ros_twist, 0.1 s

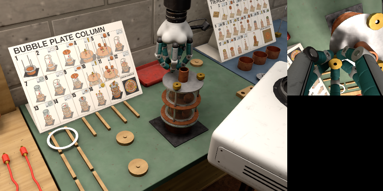R 461 -111 226, 0 0 -100, -3 100 0, 21, tips 0 -18 147, 17 -6 146, 11 15 146, -11 15 147, -18 -6 146. Base. Camera 38 544 679, 51 -62 -60, -77 -64 0

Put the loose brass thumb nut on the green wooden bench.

twist: {linear: {x: 0.001, y: 0.031, z: 0.148}, angular: {x: 0.00, y: -0.01, z: -0.35}}
gripper: {position: 0.006}
thumb: {thumb_x: 0.000, thumb_y: 0.000, thumb_z: 0.000}
index: {index_x: 0.000, index_y: 0.000, index_z: 0.000}
middle: {middle_x: 0.000, middle_y: 0.000, middle_z: 0.000}
ring: {ring_x: 0.000, ring_y: 0.000, ring_z: 0.000}
little: {little_x: 0.000, little_y: 0.000, little_z: 0.000}
cmd_vel: {linear: {x: 0.000, y: 0.000}, angular: {z: 0.00}}
